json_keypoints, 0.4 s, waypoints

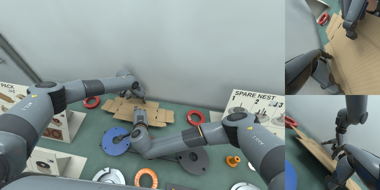R 465 67 60, 38 2 -92, 92 9 38, 39, tips 17 8 116, 27 84 117, 6 44 75, -13 40 67. L 616 101 30, 13 25 -96, -8 97 24, 72, tips 17 13 122, 29 -108 123, 6 -44 75, -13 -40 67. Base. Head 6 52. Camera 124 8 717, 61 6 -79, 10 -99 0
{"right": {"points": [419.7, 63.7, 171.4, 438.2, 63.8, 49.2, 492.7, 69.4, 71.8], "thumb": [16.6, 8.4, 116.1], "index": [27.2, 84.1, 117.1], "middle": [5.6, 44.0, 74.6], "ring": [-13.1, 40.1, 66.8]}, "left": {"points": [600.0, 70.6, 145.4, 612.0, 145.3, 41.6, 619.7, 56.4, 19.2], "thumb": [17.5, 12.7, 122.0], "index": [29.3, -108.1, 122.6], "middle": [5.6, -43.5, 74.9], "ring": [-13.1, -39.9, 66.8]}, "base": [0.0, 0.0, 0.000], "head": [0.103, 0.908]}

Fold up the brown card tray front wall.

{"right": {"points": [422.3, 63.8, 145.2, 438.8, 63.6, 22.7, 493.5, 69.1, 44.3], "thumb": [16.5, 8.2, 116.3], "index": [26.9, 84.3, 117.1], "middle": [5.6, 44.0, 74.7], "ring": [-13.1, 40.0, 66.9]}, "left": {"points": [589.9, 79.5, 168.4, 599.8, 157.5, 66.7, 605.3, 69.0, 41.2], "thumb": [17.9, 13.1, 121.4], "index": [29.8, -110.8, 120.9], "middle": [5.6, -43.5, 74.8], "ring": [-13.0, -39.9, 66.7]}, "base": [0.0, 0.0, -0.001], "head": [0.101, 0.906]}
